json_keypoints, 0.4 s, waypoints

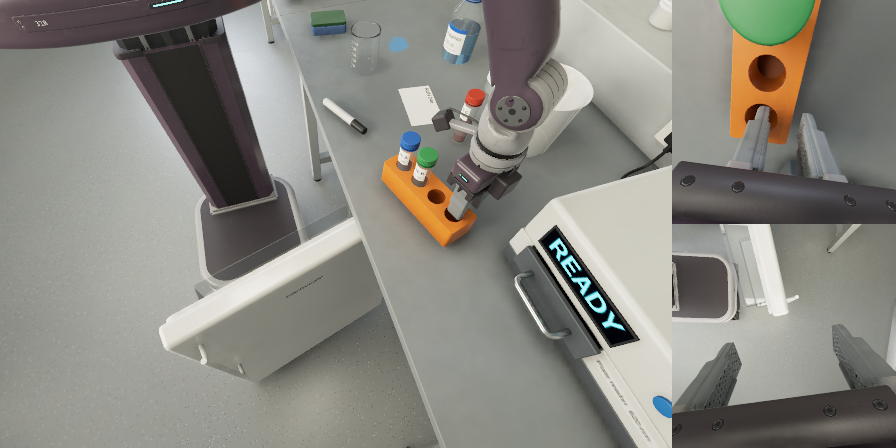R 484 -142 1065, 5 29 -96, 97 21 11, 94. L 464 452 863, 0 1 -100, -29 96 1, 31. Camera 704 160 1344, -48 13 -87, 28 96 -2
{"right": {"points": [478.5, -176.9, 1180.1, 428.9, -154.4, 1058.9, 539.6, -130.4, 1071.7]}, "left": {"points": [463.1, 450.8, 983.1, 456.4, 475.8, 863.2, 471.0, 427.4, 862.9]}}

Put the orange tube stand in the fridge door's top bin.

{"right": {"points": [478.6, -176.7, 1180.1, 428.9, -154.2, 1058.9, 539.6, -130.2, 1071.7]}, "left": {"points": [462.5, 450.2, 961.6, 455.9, 475.3, 841.8, 470.5, 426.9, 841.5]}}
